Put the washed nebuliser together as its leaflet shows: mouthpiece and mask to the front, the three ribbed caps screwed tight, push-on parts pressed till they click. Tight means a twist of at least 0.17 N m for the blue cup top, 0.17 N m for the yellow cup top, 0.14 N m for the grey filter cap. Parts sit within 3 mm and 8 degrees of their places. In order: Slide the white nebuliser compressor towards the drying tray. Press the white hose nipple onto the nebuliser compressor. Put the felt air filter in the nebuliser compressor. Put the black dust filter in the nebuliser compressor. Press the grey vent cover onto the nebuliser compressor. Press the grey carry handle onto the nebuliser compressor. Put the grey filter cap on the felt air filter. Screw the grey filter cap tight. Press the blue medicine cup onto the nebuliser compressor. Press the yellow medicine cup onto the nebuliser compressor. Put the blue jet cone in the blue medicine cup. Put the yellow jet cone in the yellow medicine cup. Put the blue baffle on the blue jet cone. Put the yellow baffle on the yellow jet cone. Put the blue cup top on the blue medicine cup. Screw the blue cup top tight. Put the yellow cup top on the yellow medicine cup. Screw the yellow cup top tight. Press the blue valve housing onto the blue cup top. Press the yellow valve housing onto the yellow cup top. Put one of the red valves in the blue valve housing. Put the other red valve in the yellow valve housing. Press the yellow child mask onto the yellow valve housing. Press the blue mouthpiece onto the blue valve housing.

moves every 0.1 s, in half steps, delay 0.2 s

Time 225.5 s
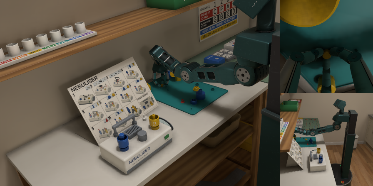C528 R506703652500600500479500402018t500483653i515509654m485509653e542658584

Rm510494495
R500492500
R500476500
R499458494
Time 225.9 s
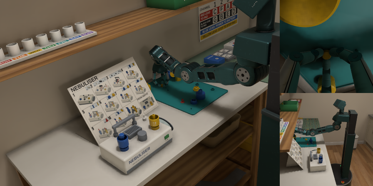C528 R506703652500600500479500402016t500484652i514508652m486508652e542658584

R495446480500496500500
R492446456499490498500
R489458427498484497500
R489468406498480497500
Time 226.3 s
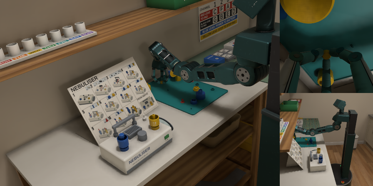C528 R506694650500600500481500402016t500484652i514508652m486508652e541658583

R492472395499478498500
R494474394503476501500
R490478391505476501500
R483484391508476505500
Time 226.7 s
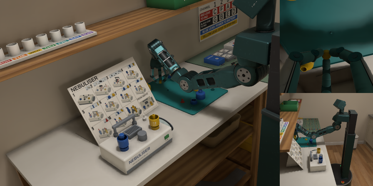C528 R504687630501600501496501400016t500484652i514508652m486508652e538671573

R475492393511476510500
R469498395513478513500
R465502400512482516500
R465504411510488517500
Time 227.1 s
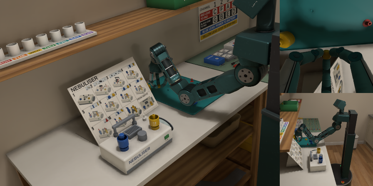C528 R499684608494599508513509401016t500484652i514508652m486508652e536682560

R468506424507492519500
R473504439506496517500
R480504456504498514500
R488502472501498509500
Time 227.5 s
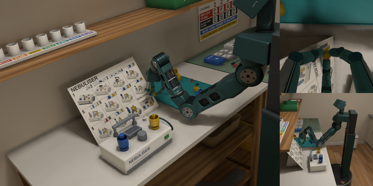C528 R492684590480597515519519404016t500484652i514508652m486508652e536690548

hold
R499500498
hold
hold
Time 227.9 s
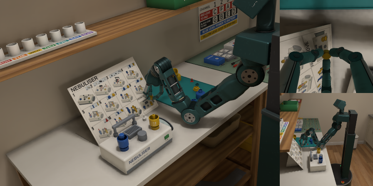C528 R489685585475595516519521404016t500484652i514508652m486508652e536691545

R500498500
R500492500e500490500
R500480500e500480500
R500470500e500470500
R500460500e498462501
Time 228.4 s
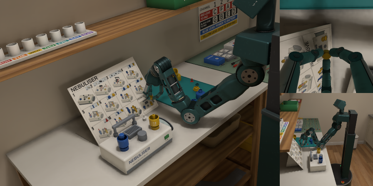C528 R489683585475596516519521404016t500484652i514508652m486508652e536689546

R500452500e497454502
R500448500e495450503
R500452500e498454501
R500454500e498456501
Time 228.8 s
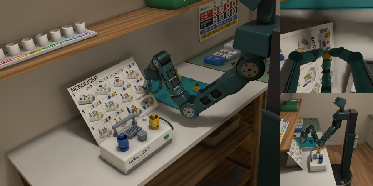C528 R489676585475596516519521404016t500484652i514508652m486508652e535683546

R500460500e500460500
R500464500e502462499
R500460500e502460499
R500456500e500456500
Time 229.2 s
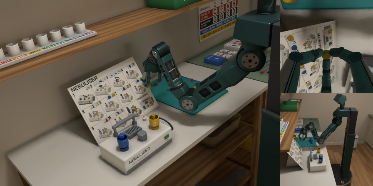C528 R489665585475596516519521404016t500484652i514508652m486508652e535671546

R501454502e498456501
R501458502e500458500
R500458500e500458500
R500460500e502460499
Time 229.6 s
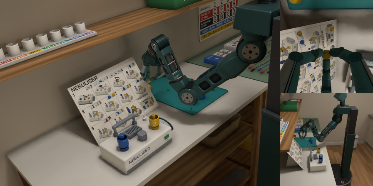C528 R489656585475596516519521404016t500484652i514508652m486508652e535662546

R502458499e500458500
R502458499e500458500
R500458500e500458500
R500460500e502458499
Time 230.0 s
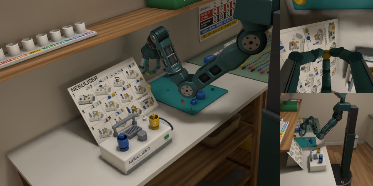C528 R489648585475596516519521404016t500484652i514508652m486508652e535655546

R500458500e500456500
R500458500e500458500
R500460500e500460500
R500460500e500460500
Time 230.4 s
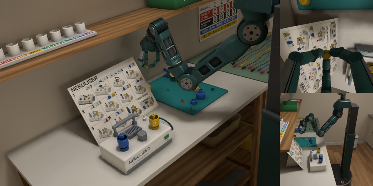C528 R489638585475596516519521404016t500484652i514508652m486508652e535644546

R500464500e502462499
R500472500e508468498
R500482500e506478499
hold
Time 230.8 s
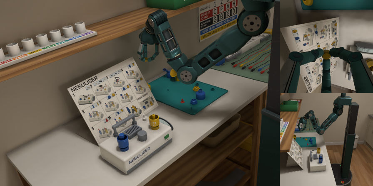C528 R489630585475596516519521404016t500484652i514508652m486508652e535636546

hold
hold
hold
hold
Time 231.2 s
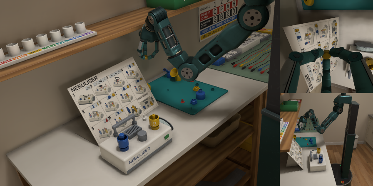C528 R489629585475596516519521404016t500484652i514508652m486508652e536635546

R500506488500496496500
R497514476498492492500t500507497i491494495m509493495
R495524461497488488500i491494495m509493495
R495530449496482486500i491494495m509493495
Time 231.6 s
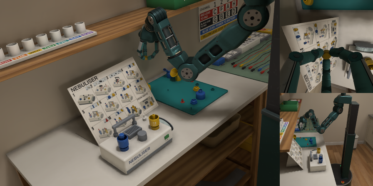C528 R489630584477596515521520404016t500484652i514508652m486508652e536635545

R494540433495476484500i491494495m509493495
R494546421497472483500i491494495m509493495
R494550410498470485500i491494495m509493495
R497550406496468486500i491494495m509493495
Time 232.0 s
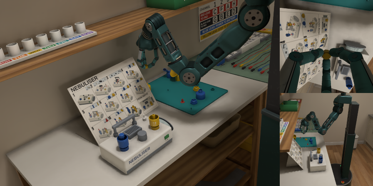C528 R488637572485598510536514408016t500484652i514508652m486508652e536638540

R498548405494468487500i491494495m509493495
R501546406495468489500i491494495m509493495
R505542404495470491500i491493495m509493495
R508538402495472491500i491493495m509493495
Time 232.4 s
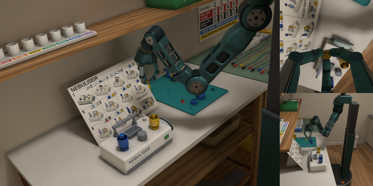C528 R488647551494600505558508419016t500484652i514508652m486508652e540644529

R510534400496470493500i491493495m509493495
R510530405495470496500i491493495m509493495
R509532419496474498500i491493495m509493495
R508534439496478498500i491493495m509493495
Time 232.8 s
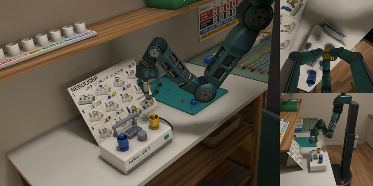C528 R489656531499600502575502433016t500484652i514508652m486508652e545648520

R506534464499486498500i491493495m509493495
R504530484i491493495m509493495
R501520495i491493495m509493495
R500508500498500501500i491493495m509493495
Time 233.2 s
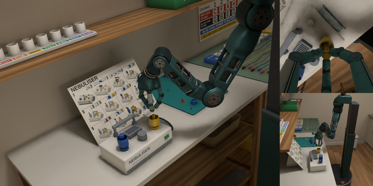C528 R491663519500600501583500444016t500484652i514508652m486508652e551652515

Ri491493495m509493495
Ri491493495m509493494
R500498500i491493495m509493494
Ri491493495m509493495
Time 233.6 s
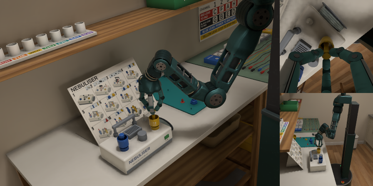C528 R491664519500600500583500444016t500484652i514508652m486508652e553653515

Ri491493495m509493495
R500498500i491493495m509493495
Ri491493495m509493495
Ri491493495m509493495
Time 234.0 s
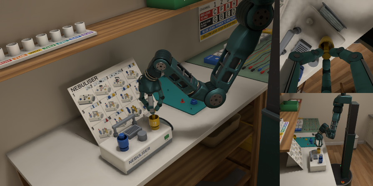C528 R491664519500600500583500444016t500484652i514508652m486508652e553653514

Ri491493495m509493495
Ri491493495m509493495
R498500501501500497500i491493495m509493495
R498504501500500493500i491493495m509493495
R497508499499500491500i491493495m509493495
R497514499i491493495m509493495
R500518500i491493495m509493495
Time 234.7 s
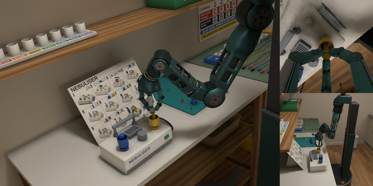C528 R491664519502600500583498444016t500484652i514508652m486508652e552652514

R503516501i491493495m509493495
R500512500i491493495m509493495
R500512500i491493495m509493495
R500510500i491493495m508493495
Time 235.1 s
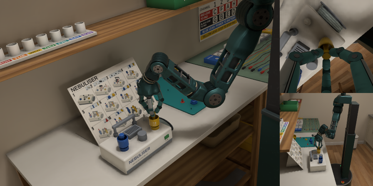C528 R491668519504600500583496444016t500484652i514508652m486508652e553652515

Ri491493495m508493495
Ri491493495m508493495
Ri491493495m508493496
Ri491493495m508493496
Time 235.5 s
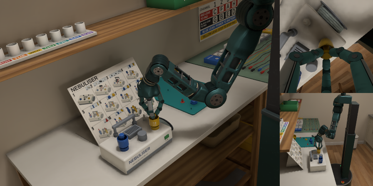C528 R491669519504600500583496444016t500484652i514508652m486508652e554653515

R500500500t500504499i495496498m504496498
Rt500499500i500500501m500500499
R500502500i501500500m499500500
Rt500498499i501501499m499501499
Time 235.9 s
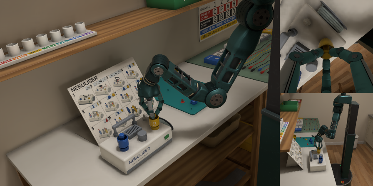C528 R491669519504600500583496444017t500483652i515508653m486508652e554653515

Rt500498500i502501499m498501500
Rt500497500i502501500m498501500
Rt500497500i504502500m497502500
Rt500497500
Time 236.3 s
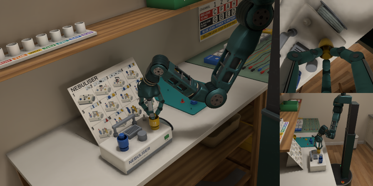C528 R491670519504600500583496444022t500481652i517510652m483510652e554653515

R500496500m498501500
R500482500
R502466503t500499500
R510456517501506502500
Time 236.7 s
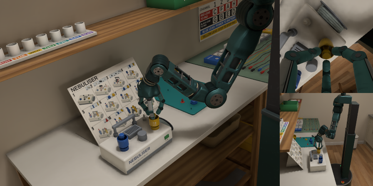C528 R491669519504600500583496444028t500478652i520511652m481511652e554653515

R523456538500512504500t500497500i503502500m497502500
R541478564501520506500t500491500i508504500m492505500
R556504585501528506500t500486500i512507500m487507500
R562518594500532504500t500486500i512507500m487507500
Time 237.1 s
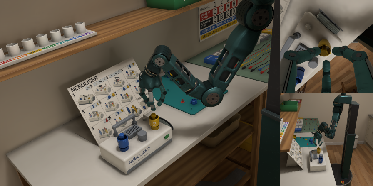C528 R495661526501600500578499437035t500474652i522513652m478513652e552652517

R563520595498534501500
R563520593499532498500
R563522593500532496500
R565524592500534496500
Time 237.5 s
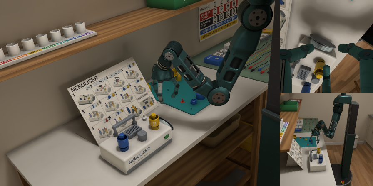C528 R509665546499600499561500421062t500460652i534519652m466520652e562657525

R567524590501534497500
R567524590503532498500
R568526589503532498500
R567528588503532501500
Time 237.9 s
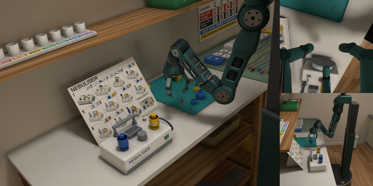C528 R523670566501600499540499408063t500460652i534520652m466520652e571659530

R566528586503532501500
R568530585504534500500
R571530586504534500500
R570530584503534501500
